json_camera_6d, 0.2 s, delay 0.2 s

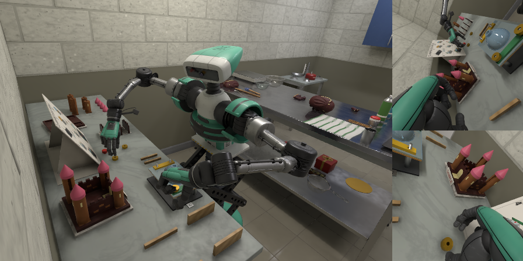R -390 93 1091, -7 89 46, -1 46 -89, 49, tips 14 15 124, 24 79 125, 7 79 125, -10 40 66, -21 39 59. L -79 198 646, -46 84 28, 61 53 -59, 16, tips 17 -26 107, 17 -69 108, 6 -44 74, -10 -40 66, -21 -39 60. Base. Camera 658, 7 -89 -45
{"right": {"position": [-0.390, 0.093, 1.091], "rotation": [0.997, 0.067, 0.025, -0.008, 0.458, -0.889], "gripper": 0.049, "thumb": [0.014, 0.015, 0.124], "index": [0.024, 0.079, 0.125], "middle": [0.007, 0.079, 0.125], "ring": [-0.010, 0.040, 0.066], "little": [-0.021, 0.039, 0.059]}, "left": {"position": [-0.079, 0.198, 0.646], "rotation": [0.650, 0.102, 0.753, 0.606, 0.528, -0.595], "gripper": 0.016, "thumb": [0.017, -0.026, 0.107], "index": [0.017, -0.069, 0.108], "middle": [0.006, -0.044, 0.074], "ring": [-0.010, -0.040, 0.066], "little": [-0.021, -0.039, 0.060]}, "base": [0.000, 0.000, 0.000]}

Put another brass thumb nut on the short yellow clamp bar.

{"right": {"position": [-0.393, 0.103, 1.096], "rotation": [0.997, 0.067, 0.025, -0.008, 0.458, -0.889], "gripper": 0.049, "thumb": [0.015, 0.014, 0.124], "index": [0.024, 0.079, 0.125], "middle": [0.007, 0.079, 0.125], "ring": [-0.010, 0.040, 0.066], "little": [-0.021, 0.039, 0.059]}, "left": {"position": [-0.079, 0.198, 0.646], "rotation": [0.650, 0.102, 0.753, 0.606, 0.528, -0.595], "gripper": 0.016, "thumb": [0.017, -0.025, 0.107], "index": [0.017, -0.069, 0.108], "middle": [0.006, -0.044, 0.074], "ring": [-0.010, -0.040, 0.066], "little": [-0.021, -0.039, 0.059]}, "base": [0.000, 0.000, 0.000]}
